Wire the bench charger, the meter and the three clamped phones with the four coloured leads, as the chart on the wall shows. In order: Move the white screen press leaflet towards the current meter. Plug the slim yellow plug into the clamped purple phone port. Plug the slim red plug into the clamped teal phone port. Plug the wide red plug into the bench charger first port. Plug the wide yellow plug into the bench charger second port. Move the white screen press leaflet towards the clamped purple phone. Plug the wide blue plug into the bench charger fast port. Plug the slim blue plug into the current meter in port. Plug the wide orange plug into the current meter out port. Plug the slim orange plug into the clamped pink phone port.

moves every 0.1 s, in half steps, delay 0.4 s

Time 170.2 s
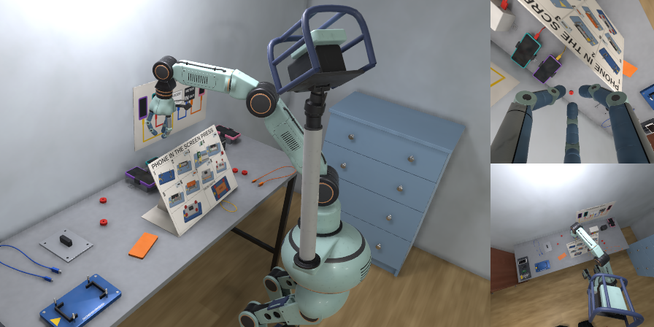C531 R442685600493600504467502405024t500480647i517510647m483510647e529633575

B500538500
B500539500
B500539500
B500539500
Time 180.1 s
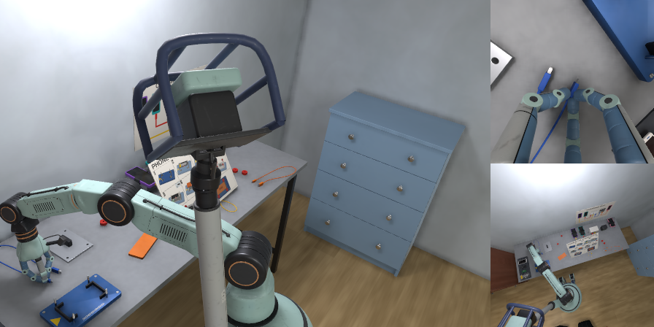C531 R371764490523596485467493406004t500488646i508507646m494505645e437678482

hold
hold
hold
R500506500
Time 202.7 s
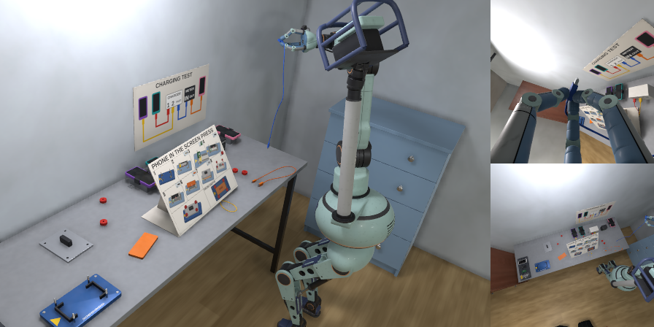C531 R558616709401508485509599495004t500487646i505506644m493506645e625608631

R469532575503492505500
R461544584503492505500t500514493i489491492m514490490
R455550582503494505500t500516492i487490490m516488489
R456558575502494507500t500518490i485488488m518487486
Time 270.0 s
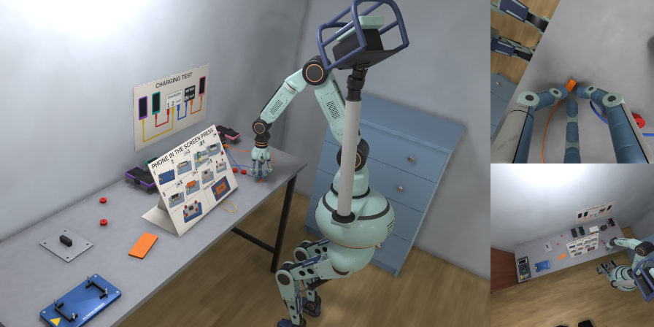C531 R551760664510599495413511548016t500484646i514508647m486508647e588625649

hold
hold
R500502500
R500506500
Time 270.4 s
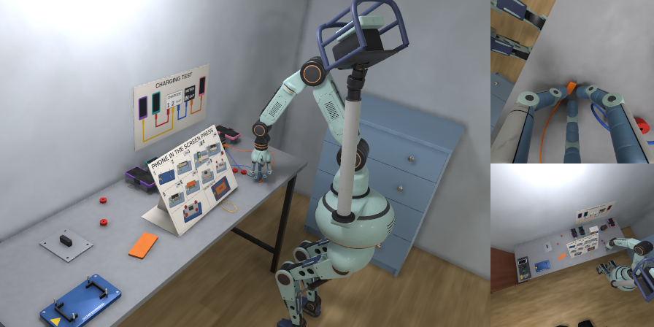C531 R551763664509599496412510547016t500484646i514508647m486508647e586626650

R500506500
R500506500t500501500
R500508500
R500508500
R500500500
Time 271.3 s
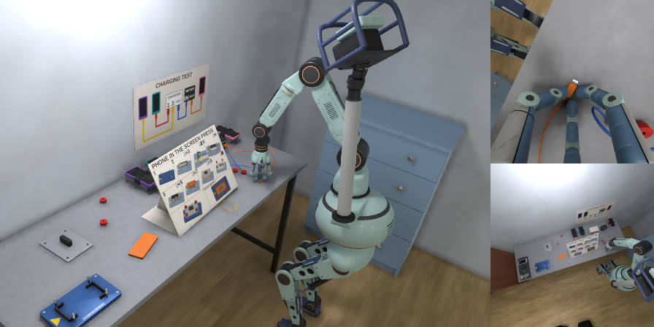C531 R551765664509599496412510547016t500484646i513508647m486508647e585627651

Rt500499501
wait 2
R500504500
hold
R503504500
R504504498
R505506497
R507506498
R508506496
Rt500498501
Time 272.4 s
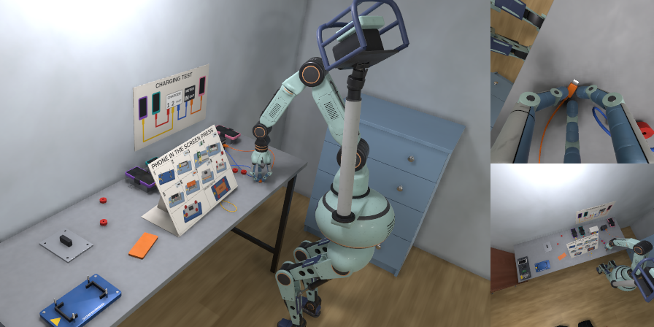C531 R551765664509599496412510547015t500485646i513508647m486508647e585627650

R504506498498500499500m499499500
Ri502499500
hold
hold
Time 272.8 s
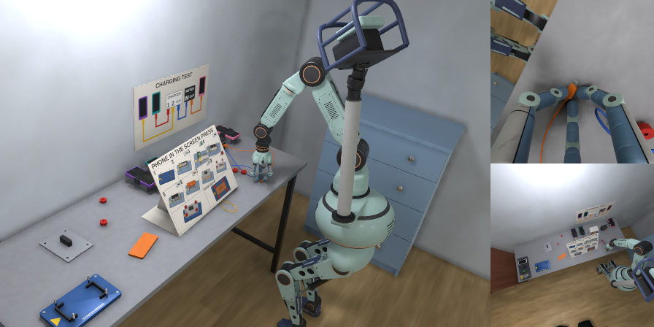C531 R552765663509600496412510547016t500484647i513509647m487509647e586627650

Rt500501500i497497501m503497501
hold
R501506498t500501499m503497500
Ri499499500m505497500
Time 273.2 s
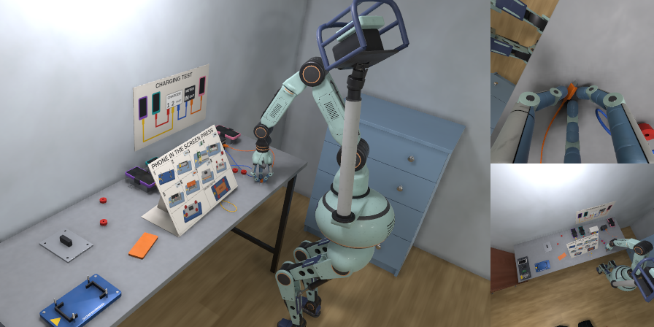C531 R552765663509599495412510547016t500483647i513508646m487508646e586627650

Rm503499500
Rt500505498i496497498m504498498
Rt500509497i491495496m506496496
Ri491495496m506496496
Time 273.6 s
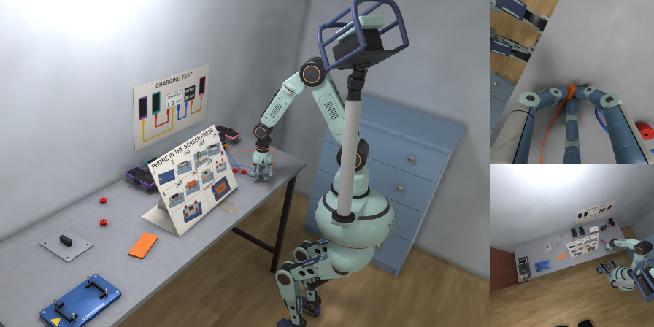C531 R552765663509600495412510547011t500483647i511507647m490506647e586627650

Ri494496496
Ri497496498m505496497
R501504498m504496497
hold
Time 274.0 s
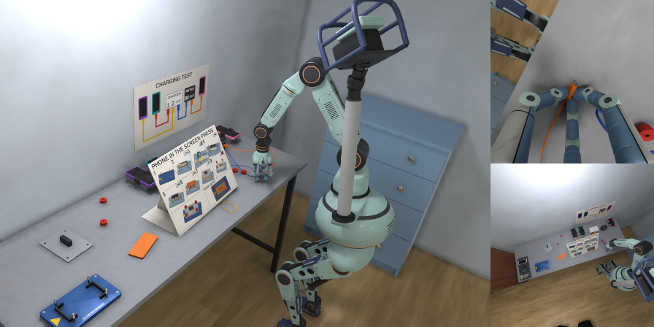C531 R552765663509599495412510547006t500485646i507505645m492505646e586627650

Rt500504498i499498499m502497499
R500502500t500501500i500499500m501500500
Rt500498500i502501500m499501500
Rt500497500i503502500m497502500
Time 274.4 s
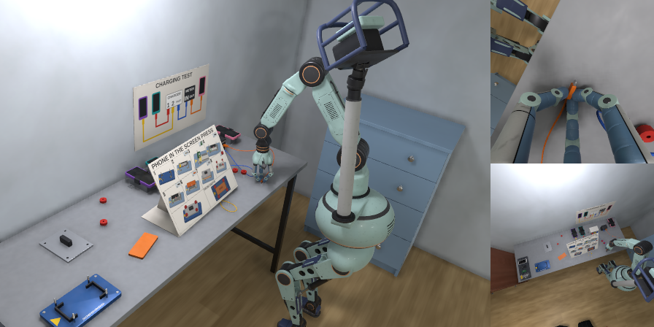C531 R553766663509599495412510547005t500485647i506504645m493504645e586627650

hold
hold
R500500500499500504500t500501500
R503500500496500512500i502501501m498501501
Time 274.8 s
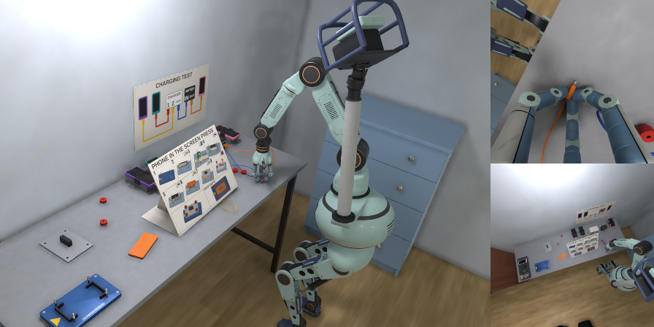C531 R553766663509599495412511547007t500483647i507505645m493505645e586627650

R503500500494500518500m498501501
R503500500494500521500m499501501
R502500501494500521500
R502502501493500522500
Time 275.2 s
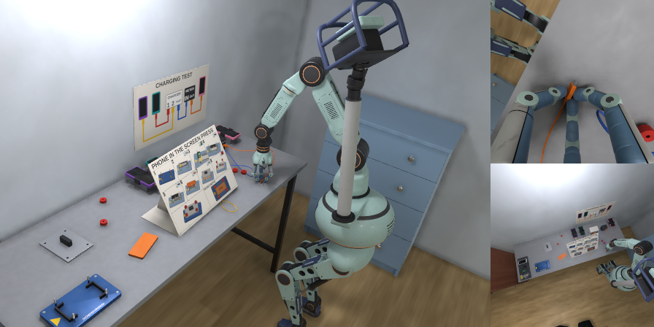C531 R552766663507600494412509547010t500482647i509506645m491506644e586627651

R502502501494502518500
R499502502497500510500
hold
hold
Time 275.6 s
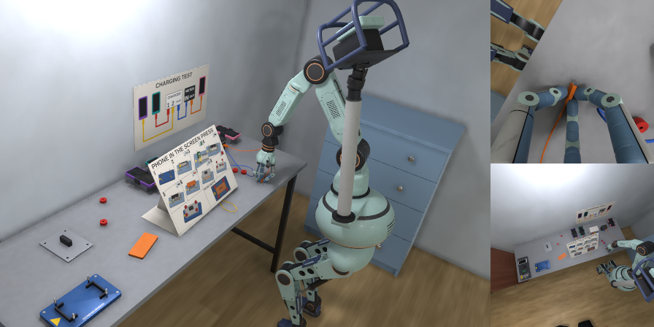C531 R553765663490599489412496547012t500483647i510506645m489507646e591624652

Rt500505500i498499501m502498501
R498504499
Rt500506500i498498501m503498501
Rt500499500i502500500m504497500
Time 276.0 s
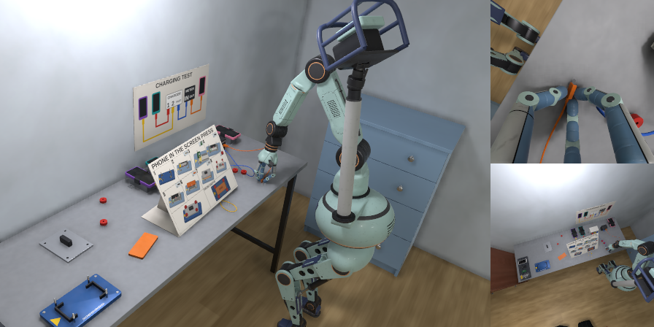C531 R553765663486598487412493547012t500483647i510506645m489507646e592624653

R497506500m505497500
Rt500499499m505496499
Rm505496500
Rm505496499
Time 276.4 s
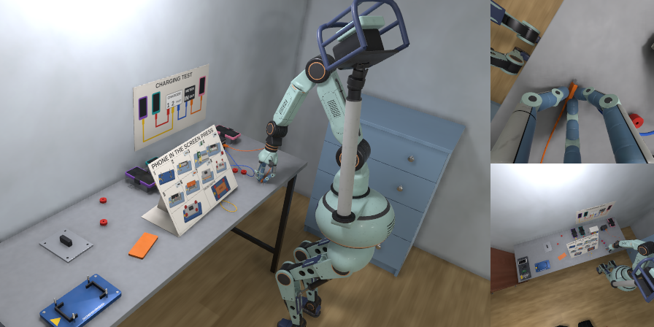C531 R553765663486598487412493547009t500485648i509507647m491506647e592624653

hold
Rt500504499i495497498m505497497
Rt500508497i491495496m508494494
hold
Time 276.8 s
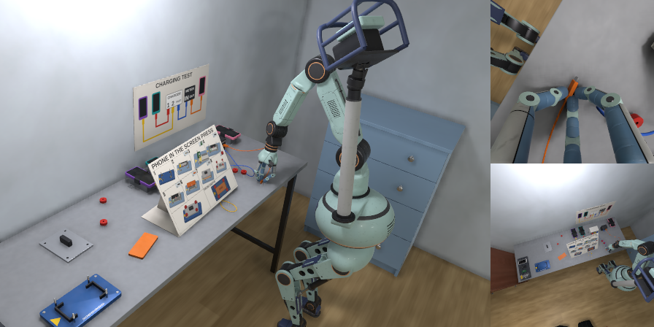C531 R553765663486598487412493547007t500484647i511507646m496503647e592624653

hold
Ri493496496
hold
hold
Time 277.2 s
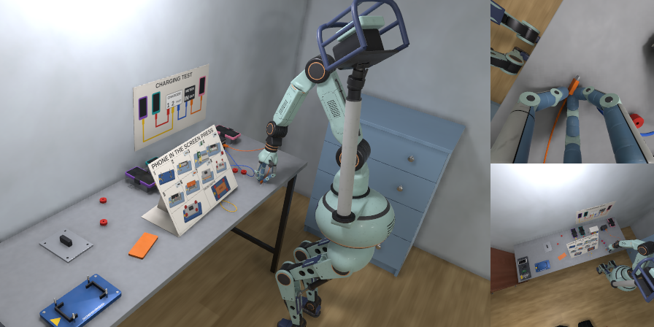C531 R553765663486598487412493547003t500485646i509505646m498502647e592624653

hold
hold
hold
R497502500
R497498500
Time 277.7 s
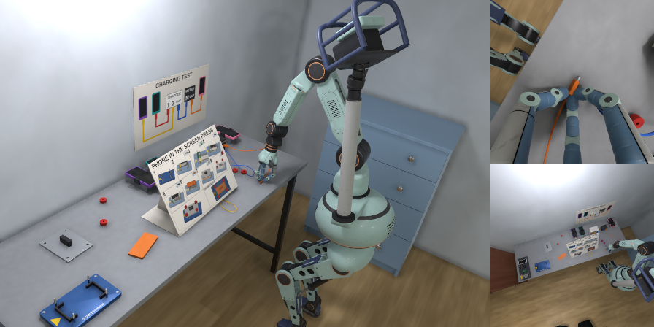C531 R553765663486598487412493547003t500485646i509505646m498502647e592624653

R497494500
R498488499t500504498i495498498m505496496
R500482500
R500480500
R500484500t500505498
R500490500
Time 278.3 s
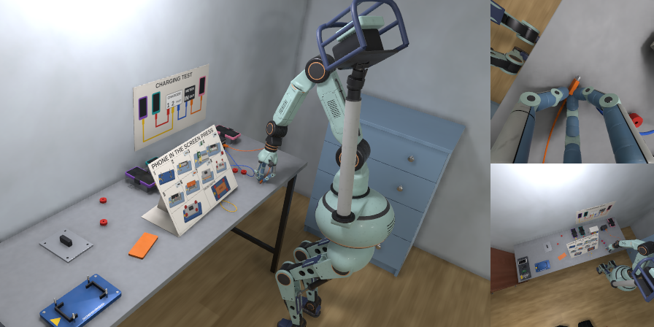C531 R553764663486598487412493547003t500485646i509505646m498502647e592623653

hold
hold
R500508500
R500516500
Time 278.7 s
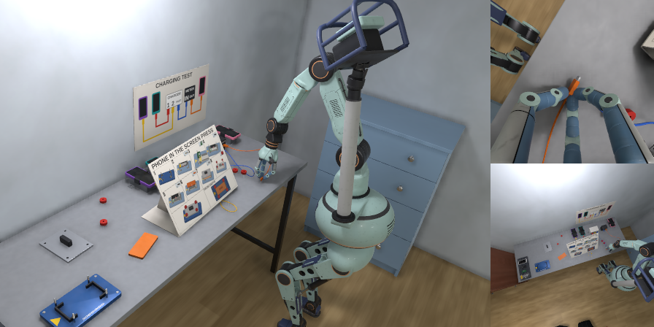C531 R553760663486598487412493547004t500485646i509505646m497502646e596621651

R500520500
R500518500
R500510500
hold
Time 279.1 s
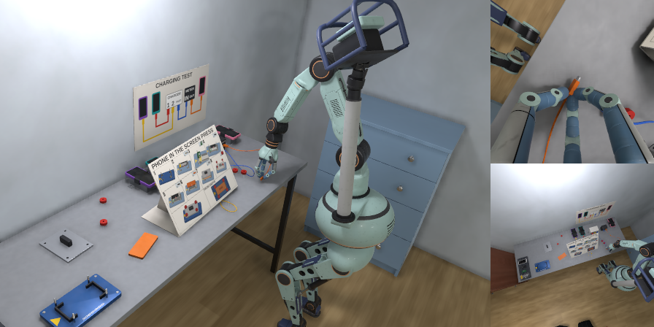C531 R553761663486598487412493547004t500485646i509505646m497502646e595621651

hold
hold
Rt500503499i498499499m502498498
Rt500501500i502501500m495502500
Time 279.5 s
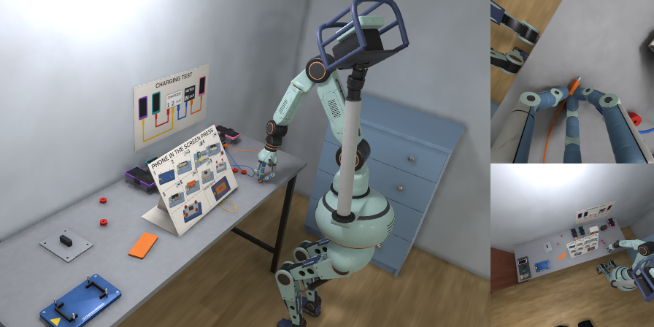C531 R553764663486598487412493547004t500485646i509505646m497502646e592623653

Rt500499500i504502500m490505500
Rm490505500
Rt500499500i504502501m492504501
hold
Rm499501500
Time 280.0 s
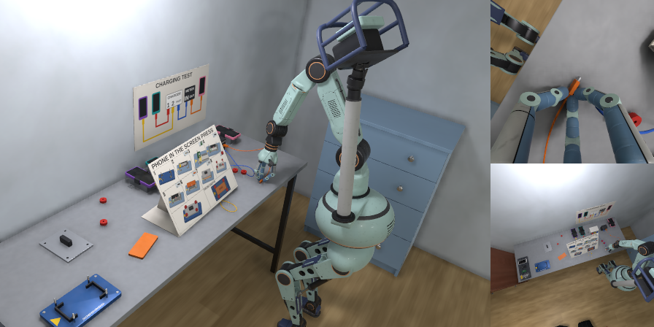C531 R553764663486598487412493547008t500485647i511507646m493504646e592623653

hold
hold
R500492500
R499482502
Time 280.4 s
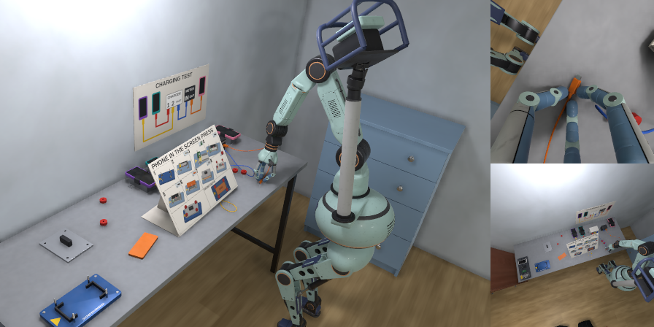C531 R553764663486598487412493547016t500484647i514508647m486508647e592623653

R500478500
R500478500
hold
R499496502
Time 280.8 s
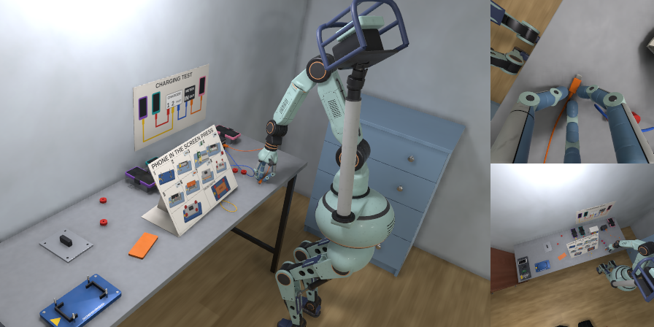C531 R553762663486598487412493547017t500484647i514508647m486508646e594622652

hold
hold
hold
hold
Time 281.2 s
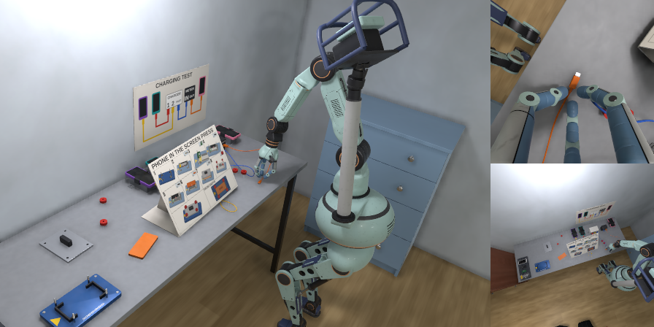C531 R553759663486598487412493547017t500484647i514508647m486508646e596621651

hold
hold
hold
hold
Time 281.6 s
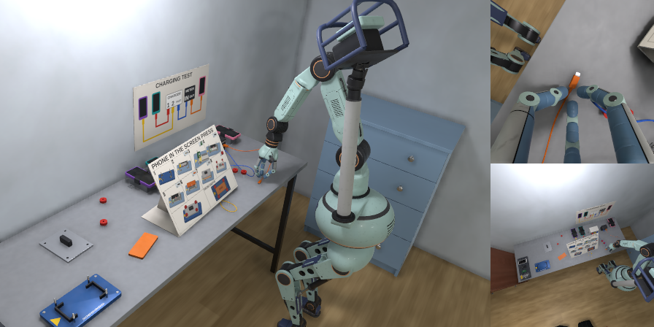C531 R553759663486598487412493547017t500484647i514508647m486508646e596621651

hold
R497500495498498496500
R492502488499494492500
R487504484501490483500
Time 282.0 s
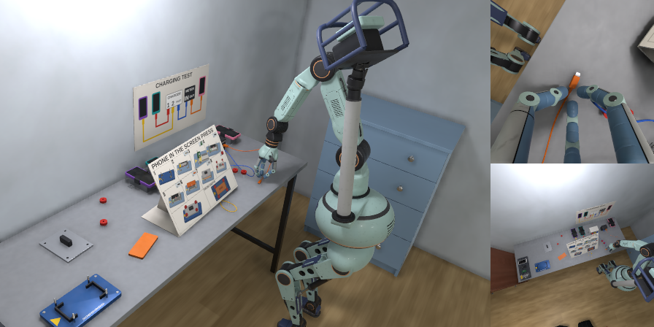C531 R553759663486598487412493547017t500484647i514508647m486508646e596621651

R486504486506490477500
R485506496513490474500
R486506504516492477500
R491512505511496486500
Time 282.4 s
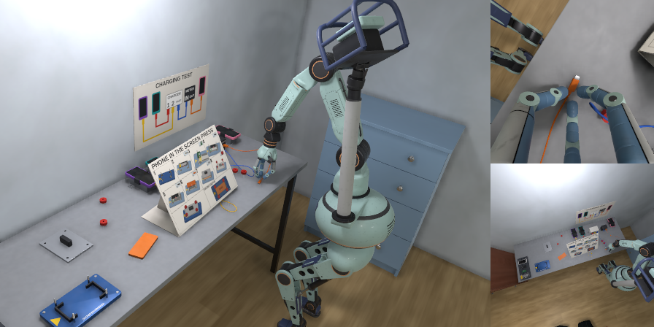C531 R552760661491599486410497544017t500484647i514508647m486508646e595621650

R496516502i499500500
R500512500
hold
hold
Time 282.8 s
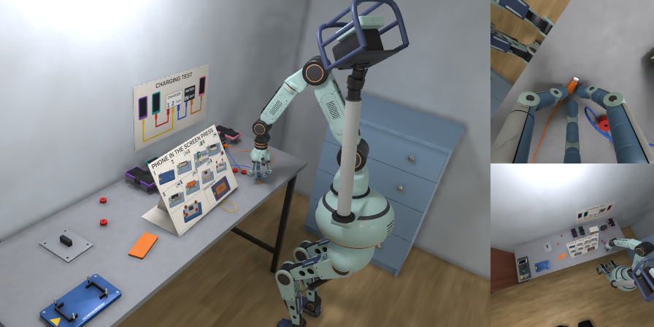C531 R549762661509599495408510538017t500484647i514508647m486508646e587625648

hold
R500502500
R499504502
R500506500
R500508500
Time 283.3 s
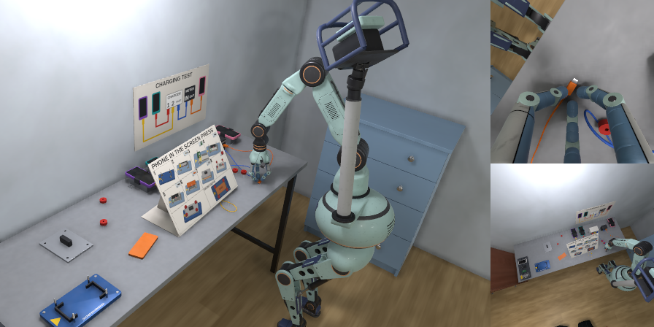C531 R549763661509599496408510538016t500484647i514508647m486508646e586626649

R500508500
R500506500
R500506500
R500500500
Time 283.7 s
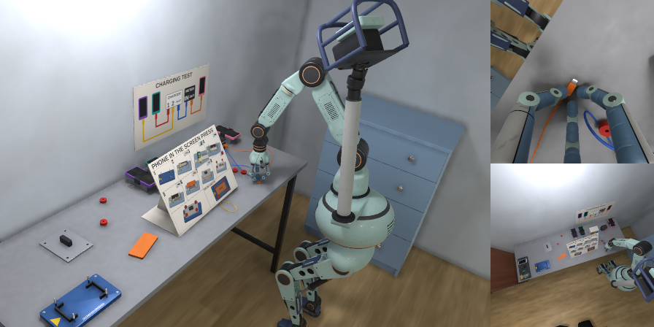C531 R549764661509599496408510538016t500484647i514508647m486508646e585627649

hold
hold
hold
hold
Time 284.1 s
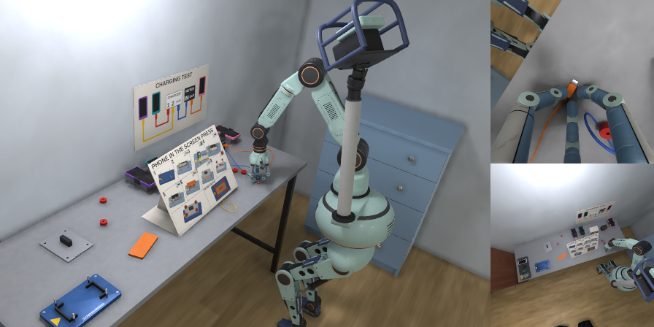C531 R549765661510599495408511538016t500484646i513508647m486508646e584628649

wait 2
R500502500
R503504500
R504504498
R504504498t500500501
R506504499t500499501i501499500
R507504498
R505506497
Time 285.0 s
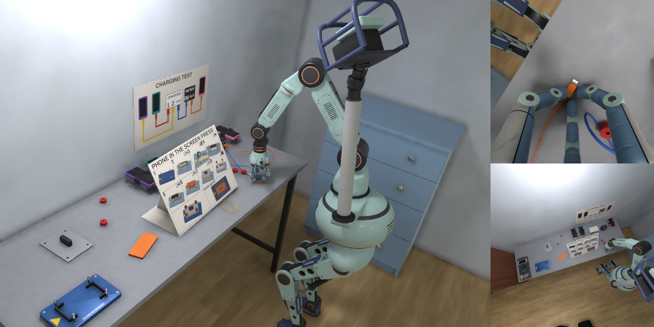C531 R549765661509599496408510538016t500484646i514508647m486508646e584627649

Rt500498501
hold
Rt500498501
Rm499499501
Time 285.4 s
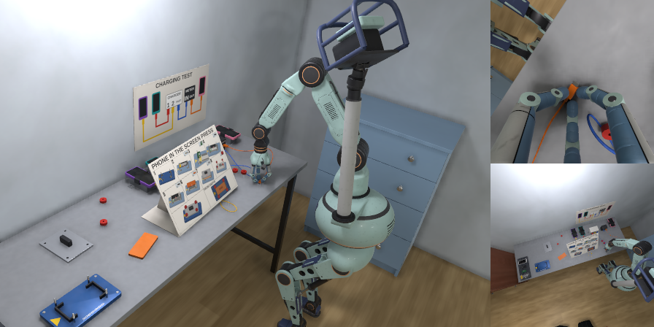C531 R550765661509599496408510538015t500485646i513508646m487508646e585627649

Ri501499501
Rt500501500i497497501m503497501
Ri496497500m504497500
R503506500i495497500m504497500
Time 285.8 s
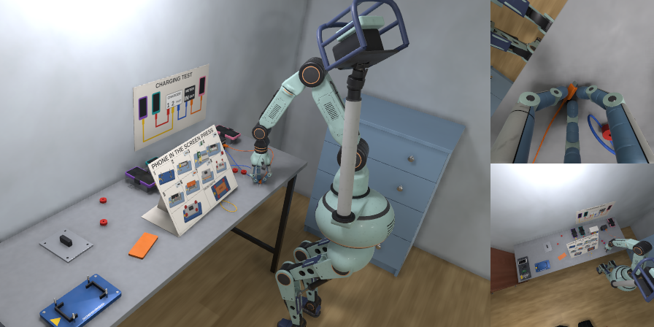C531 R550765661509599496408510538016t500484647i513508646m487508646e585627649

Ri499499500m505497500
Rt500501499m504497500
Rt500504498i497498498m502499498
Rt500508497i492496496m505497497
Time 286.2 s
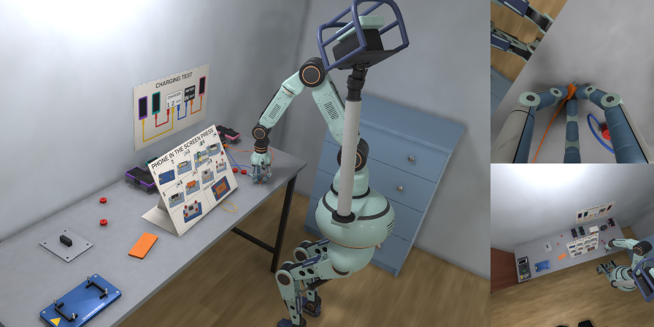C531 R550765661509600496408510538012t500483647i511506647m489506647e585627649

Rt500508497m505497496
Ri495496497
R501504498i497497498m504496497
Rm504496498
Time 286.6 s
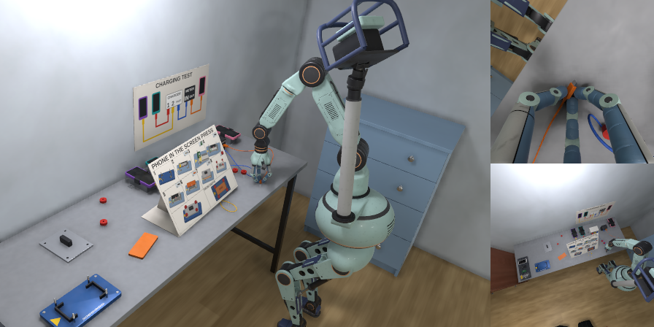C531 R550765661509599496408510538009t500484647i509505646m492505646e585627649

R501502498m503496498
hold
R501500498
R500498500
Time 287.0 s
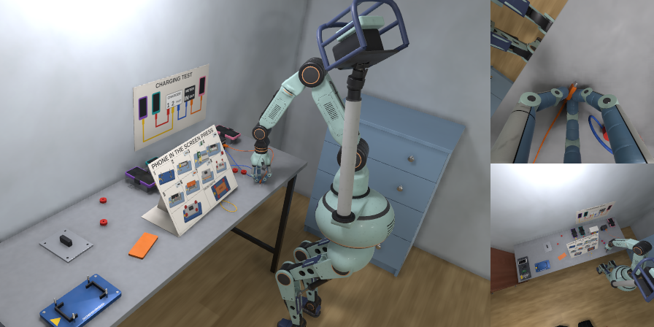C531 R551766661509599496408510538005t500485647i506504645m493505645e585627649

R500496500i498497499
R500492500
R500490500
R500490500
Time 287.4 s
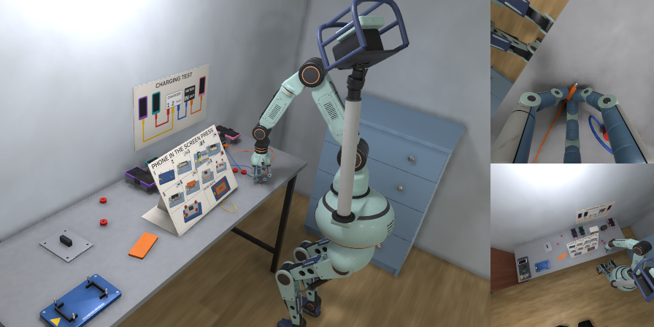C531 R551765660509599496408510538005t500485647i506504645m493505645e585627649

R500492500
hold
R500498500
Rt500507497i498496499m502496499
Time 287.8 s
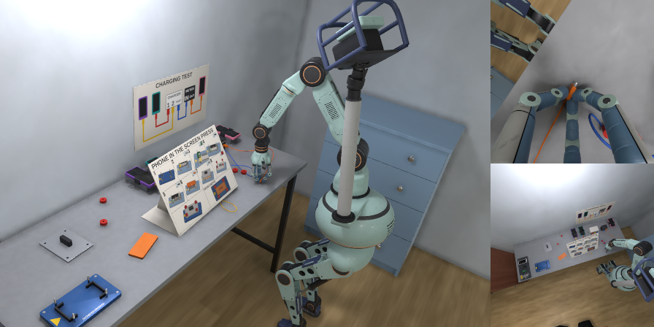C531 R551764661509599496408510538005t500485647i507504645m493505645e586626649

hold
hold
R500490500t500512494i492493494m509492494
R500476500t500519490i485488488m517487488
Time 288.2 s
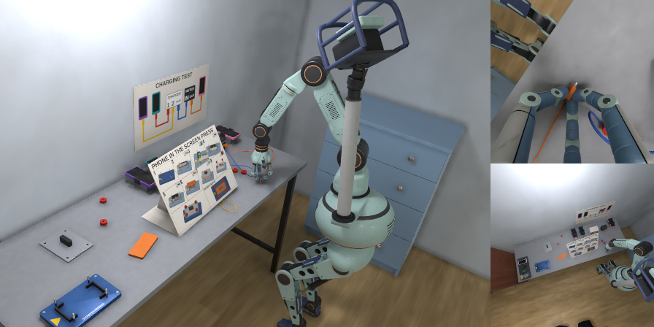C531 R551763661509599496408510538005t500485647i507504645m493505645e587626648

R501454508500508500500t500521488i483487486m519486485
R505432522498520499500t500521488i483488487
R515432545491542498500m517487486
R523450567486566499500i483488487
